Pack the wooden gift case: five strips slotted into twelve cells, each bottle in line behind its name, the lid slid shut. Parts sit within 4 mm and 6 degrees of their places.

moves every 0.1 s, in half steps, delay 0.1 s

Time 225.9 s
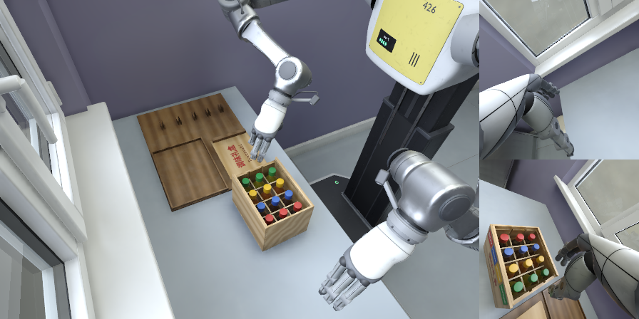C549 R517676417484598506452498412049t513519634i525585636m507581636r489543571e498611514 L553655314500600500581500558104t509510633i525388635m507387635r489387631e639661341

Rt501509501i500489500m500495500
Rt501504500i500494500m500495500
Rt501503500i500495500m500498500
Rt500503499i500498499
R498500504502500500500t501507499i500496499m500497499r500500498
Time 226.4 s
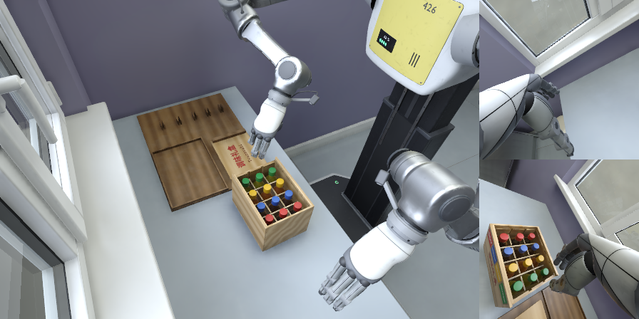C549 R517676417484598507452498412029t515527634i525573636m507572636r489543571e498611514 L553655314500600500581500558104t509510633i525388635m507387635r489387631e639661341

R492502506504498498500t500502500i500499500m500499500r500501500e500500506
R483506509508496498500e503512510
R477510513512494499500m500501500r500500501e509530515
R471514518516492497500e513540519
R465520524518490495500e515542523
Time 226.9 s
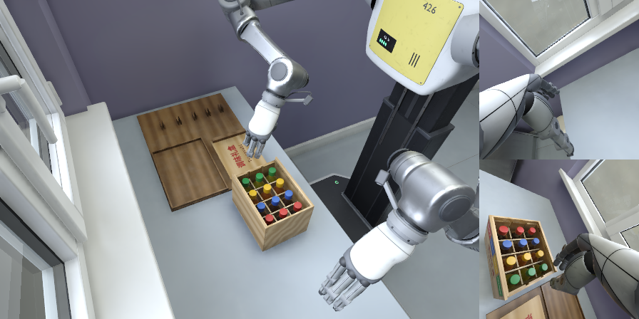C549 R513678419485598514455506411025t515530634i525571636m507571635r489544571e499614516 L553655314500600500581500558104t509510633i525388635m507387635r489387631e639661341

R460524532518486493500e518546529
R456526539519482489500e524552533
R455530549519480485500e528556538
R456534560517476481500e534560540
R458536570513472477500e537560544
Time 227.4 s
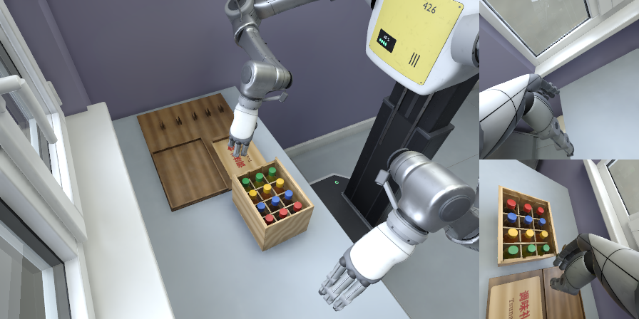C549 R502685429492595529472526408025t515530634i525571636m507571635r489543571e504626525 L553655314500600500581500558104t509510633i525388635m507387635r489387631e639661341

R459538578508470474500e543560547
R465540584500468474500e547558549
R471540588494466474500e551554551
R474538593486466473500e551548549
R480538593477468477500e555544549
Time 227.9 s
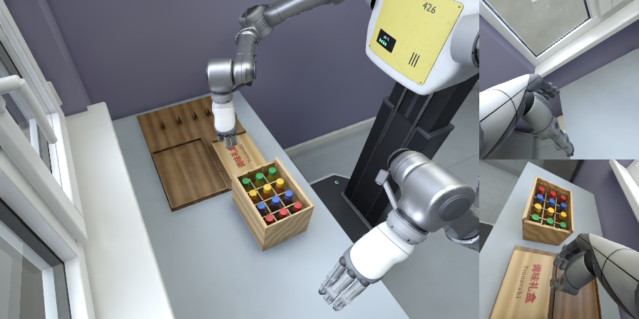C549 R493696450506595530507529405025t515530634i525571636m507571635r489543571e517642539 L553655314500600500581500558104t509510633i525388635m507387635r489387631e639661341

R484534593471472482500e555538549
R489528591467474486500e555534547
R491524588462478492500e552528543
R493520580462484496500e548524539
R494514574466488500500e544518535
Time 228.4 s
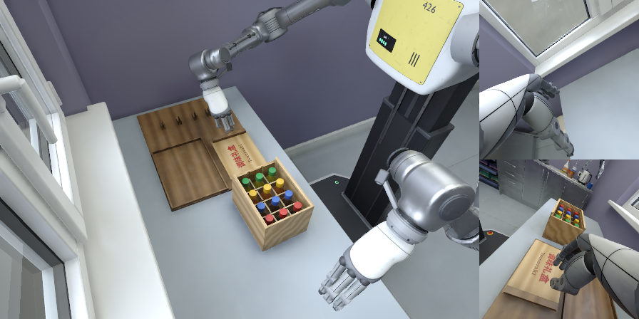C549 R489704473515599502532497405025t515530634i525571636m507571635r489543571e532652553 L553655314500600500582500558104t509510633i525388635m507387635r489387631e639661341

R496510566470490504500e538514528
R497506554474494506500e533510524
R499504544478496505500e525506518
R500500532484498505500e515504511
R499500520492498504500
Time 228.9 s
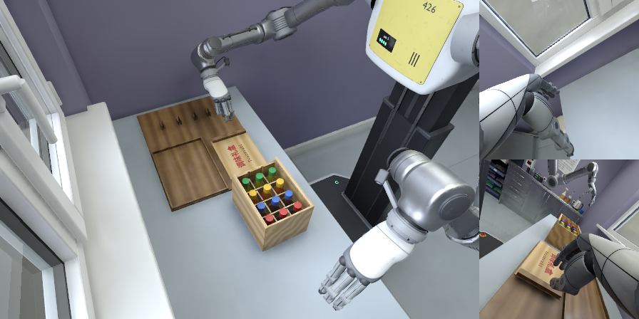C549 R488706487512597477538474411025t515530634i525571636m507571635r489543571e543655562 L553654314500600500581500558104t509510633i525388635m507387635r489387631e639661341

hold
R502498502500500500500
hold
hold
hold
hold
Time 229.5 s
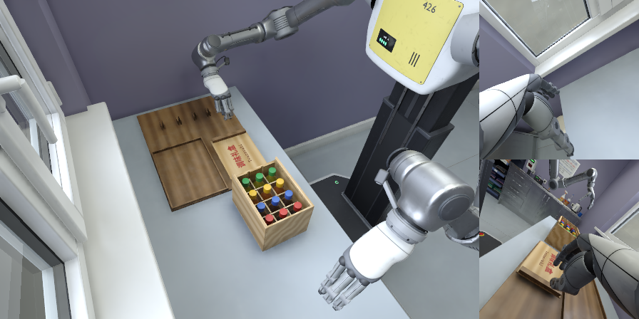C549 R487706489511596475539472412025t515530634i525571636m507571635r489543571e544655563 L553655314500600500581500558104t509510633i525388635m507387635r489387631e639661341

R502498498
hold
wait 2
R504518494
R507538488
R509552484
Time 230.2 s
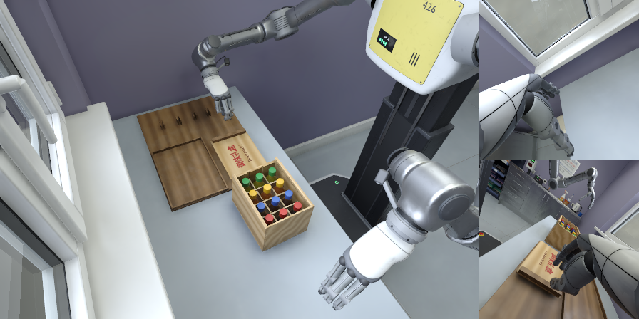C549 R488708488511596475539473412025t515530634i525571636m507571635r489543571e544656563 L553655314500600500581500558104t509510633i525388635m507387635r489387631e639661341

R509558484
R511562485
R509554484
R509544486
R507534490
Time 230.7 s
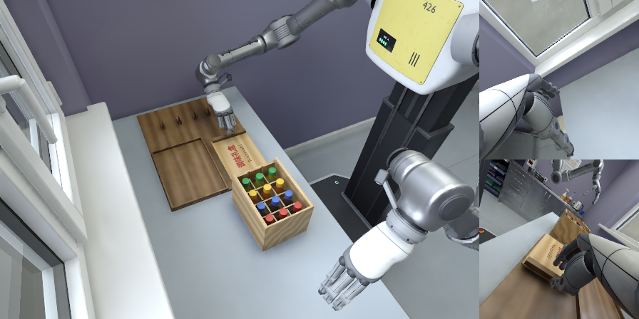C549 R490723484512596475539472412025t515530634i525571636m507571635r489543571e546661556 L553655314500600500581500558104t509510633i525388635m507387635r489387631e639661341

R504518496
hold
hold
hold
Rt501504500i500496500m500497500
Rt501506500i500494500m500495500
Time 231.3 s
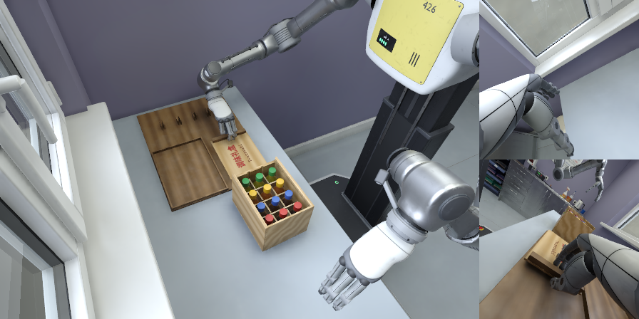C549 R490728483511596475539472412025t515530634i525571636m507571635r489543571e546663553 L553655314500600500581500558104t509510633i525388635m507387635r489387631e639661341

Ri500494500
Rt501505500i500494500m500495500
Rt500500499i500494500m500495500
Ri500499499m500495500
Rt501505499i500496499m500499500
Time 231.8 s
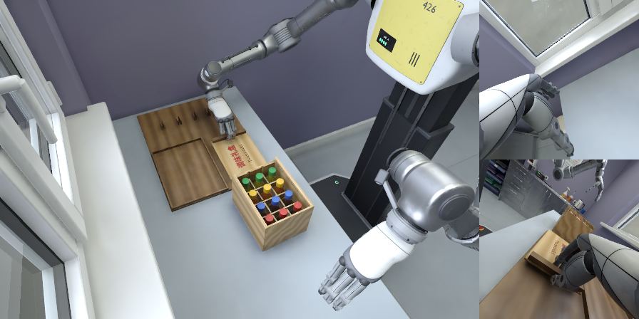C549 R490728483511596475539473412014t516535635i526564636m507565635r489543571e546663553 L553655314500600500581500558104t509510633i525388635m507387635r489387631e639661341

Rt502515497i499495498m499497498r500500498
Rt502522494i498491497m499494497r500500497
Rt502522493i498489496m499492496r500500497
R502488500t502521493i498488496m500490496r500500497
R502468500t502520493r500500497
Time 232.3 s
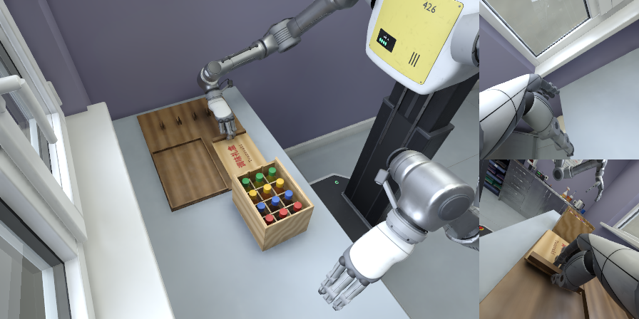C549 R490728483511596475539473412011t516537634i526564636m506564635r489543569e546663554 L553655314500600500581500558104t509510633i525388635m507387635r489387631e639661341

R500442498t502520493r500500497
R500414496t502520493r500500497
R501398490498498500500t502520493r500501497
R499394480498496500500t502520493r500501497
R496402464t502520493r500501497
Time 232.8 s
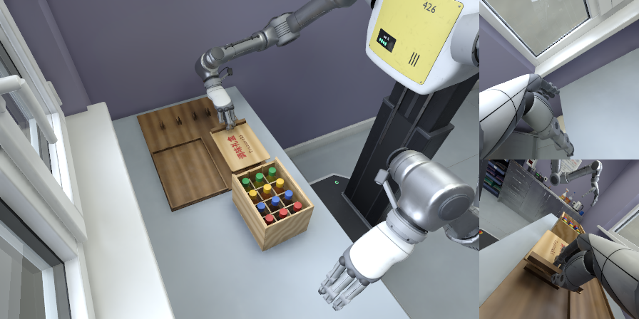C549 R490711482511596475540473412011t516537634i526564636m507564636r489544564e545659559 L553655314500600500581500558104t509510633i525388635m507387635r489387631e639661341

R493420446498496500500t502520493m499490495r500501498
R495456448t502520493
R496494462500496500500t502520493r500502499
R499512478t502520493
R502510492t502520493
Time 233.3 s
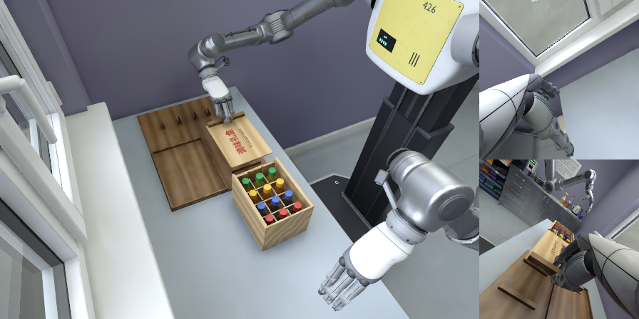C549 R488696470511596476543473413011t516537634i526563636m507564635r489546561e538656555 L553655314500600500581500558104t509510633i525388635m507387635r489387631e639661341

R502500500498500500500t502520493
Rt502520493
Rt502520493
R502500498498502500500t502520493
R504504496498502498500t502520493
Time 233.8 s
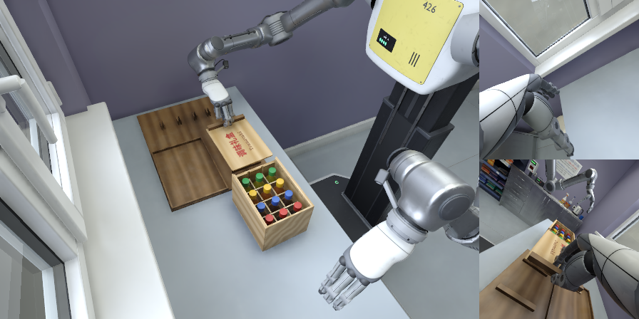C549 R488697469511596475543473414011t516537634i526563636m507564635r489547560e538656554 L553655314500600500581500558104t509510633i525388635m507387635r489387631e639661341

R508504492498502498500t502520493
R509502488t502520493
R509500488t502520493
R509498488t502520493
R506500492t502520493
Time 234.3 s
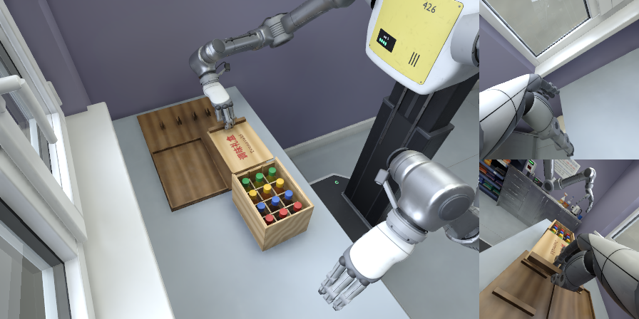C549 R490698467512596475541472413011t516537634i526563636m507564635r489547560e539658553 L553655314500600500581500558104t509510633i525388635m507387635r489387631e639661341

R504502496500500500500t502520493
R502502500502500500500t502520493
Rt502520493
R502500502502500502500t502520493
Rt502520493
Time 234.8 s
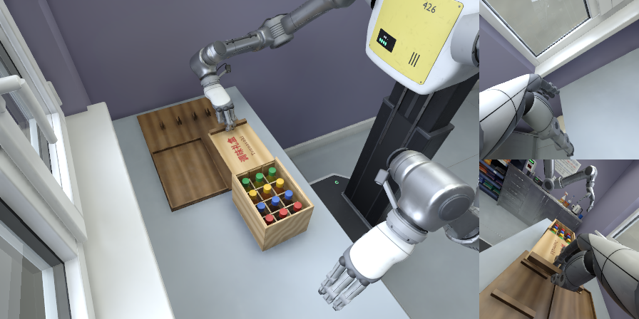C549 R490699466512596476541473413011t516537634i526563636m507564635r489547560e539658552 L553655314500600500581500558104t509510633i525388635m507387635r489387631e639661341

Rt502520493
Rt502520493
R502498500t502520493
R504498496t502520493
R506498492t502520493
R509498488t502520493
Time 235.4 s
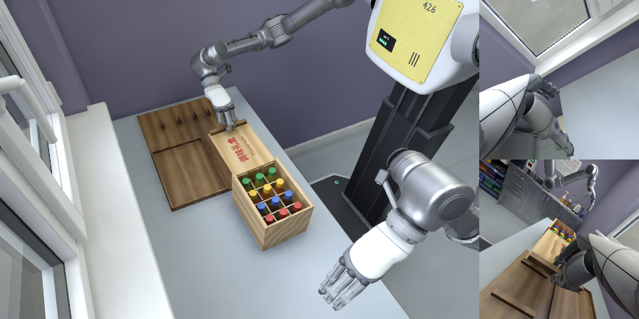C549 R491699465511596476542474413010t516537634i526563636m507564635r489547560e539658552 L553655314500600500581500558104t509510633i525388635m507387635r489387631e639661341

R509498486t502520493
R511498483t502520493
R514500475t502520493
R518500465498500500500t502520493
R522498461t502520493
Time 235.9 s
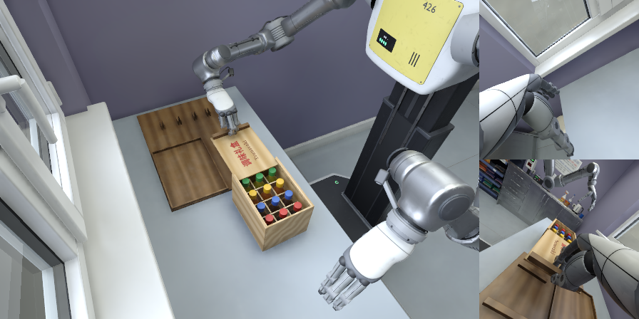C549 R493700460511596476542474413010t516537634i526563636m507564635r489547560e539659550 L553655314500600500581500558104t509510633i525388635m507387635r489387631e639661341

R527498453t502520493
R529498444t502520493
R534498436498500500500t502520493
R536498434t502520493
R536498434t502520493
